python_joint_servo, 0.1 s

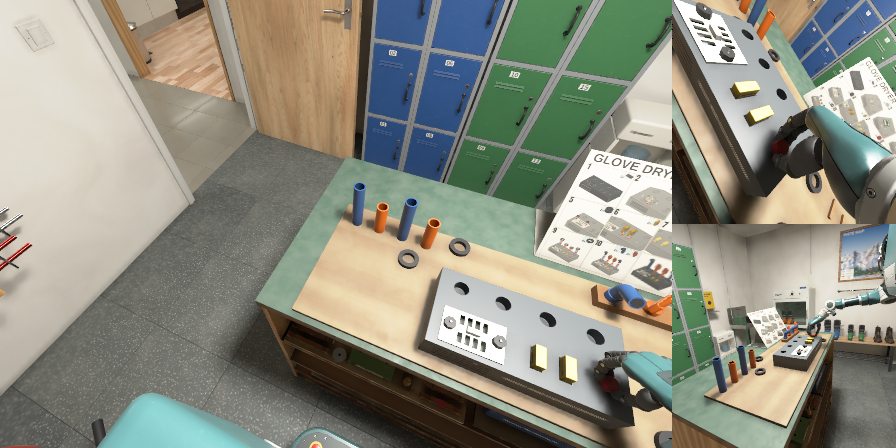R joints -22 60 9 100 79 -43 -37, 430 -398 103, 9 -4 -100, 86 51 6, 16, tips 15 31 124, 24 62 125, 6 62 125, -10 43 56, -22 41 51. Torso joints 878. Base. Camera 120 24 733, 57 25 -79, 40 -92 0
arm.servo_j([-0.389, 1.052, 0.151, 1.753, 1.375, -0.758, -0.647])
arm.gripper.move(0.016)
arm.move_thumb(0.015, 0.031, 0.124)
arm.move_index(0.024, 0.062, 0.125)
arm.move_middle(0.006, 0.062, 0.125)
arm.move_ring(-0.010, 0.043, 0.056)
arm.move_little(-0.022, 0.041, 0.051)
torso.move(0.878)
base.move(0.000, 0.000, 0.000)

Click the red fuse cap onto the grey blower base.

arm.servo_j([-0.387, 1.052, 0.150, 1.752, 1.376, -0.758, -0.648])
arm.gripper.move(0.001)
arm.move_thumb(0.019, 0.060, 0.113)
arm.move_index(0.022, 0.048, 0.120)
arm.move_middle(0.006, 0.049, 0.119)
arm.move_ring(-0.011, 0.043, 0.056)
arm.move_little(-0.021, 0.041, 0.051)
